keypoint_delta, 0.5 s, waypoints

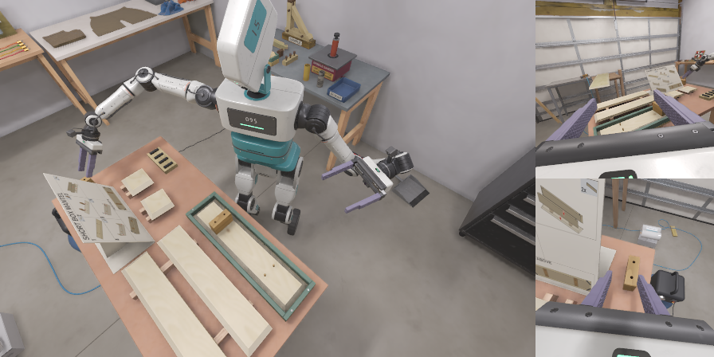R -888 899 714, -37 75 -54, -82 1 57, 57. L 208 675 436, -91 7 -40, -40 -1 91, 128. Base. Camera 1015, -2 81 59, 100 2 0

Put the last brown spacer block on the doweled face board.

R482509500487499500492497507 L500500500500500500500500500 B500500500
